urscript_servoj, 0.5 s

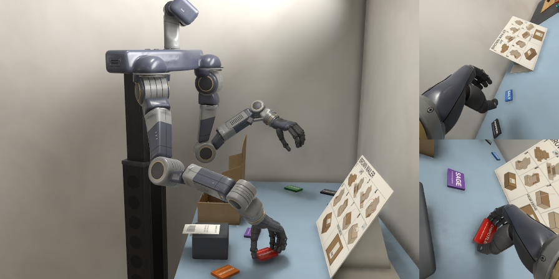R joints 38 38 -32 50 56 -80 -87, 533 -278 877, 0 0 -100, 38 92 0, 65, tips 16 5 125, 21 86 126, 4 83 126, -13 82 122, -27 84 109. L joints 12 -1 26 123 48 -78 -53, 439 279 1088, 46 -3 -89, -82 38 -44, 41, tips 15 -19 124, 21 -75 125, 4 -74 126, -13 -75 122, -27 -77 109. Torso joints 726. Base. Camera 995 -1499 1486, -46 86 -20, 88 47 -1
servoj([0.6643, 0.6601, -0.5601, 0.8738, 0.9856, -1.3925, -1.5171]) # right
rq_move(82) # right
set_thumb([0.016, 0.005, 0.125]) # right
set_index([0.021, 0.086, 0.126]) # right
set_middle([0.004, 0.083, 0.126]) # right
set_ring([-0.013, 0.082, 0.122]) # right
set_little([-0.027, 0.084, 0.109]) # right
servoj([0.2017, -0.0108, 0.4476, 2.1507, 0.8326, -1.3614, -0.9304]) # left
rq_move(147) # left
set_thumb([0.015, -0.019, 0.124]) # left
set_index([0.021, -0.075, 0.125]) # left
set_middle([0.004, -0.074, 0.126]) # left
set_ring([-0.013, -0.075, 0.122]) # left
set_little([-0.027, -0.077, 0.109]) # left
set_torso([0.726])
set_base([0.000, 0.000, 0.0000])

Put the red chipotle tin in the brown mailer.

servoj([0.7160, 0.6863, -0.5901, 1.2183, 0.9992, -1.6157, -1.2469]) # right
rq_move(122) # right
set_thumb([0.013, 0.025, 0.124]) # right
set_index([0.021, 0.082, 0.126]) # right
set_middle([0.004, 0.070, 0.124]) # right
set_ring([-0.012, 0.078, 0.122]) # right
servoj([0.2021, -0.0106, 0.4479, 2.1516, 0.8329, -1.3623, -0.9304]) # left
set_middle([0.003, -0.075, 0.125]) # left
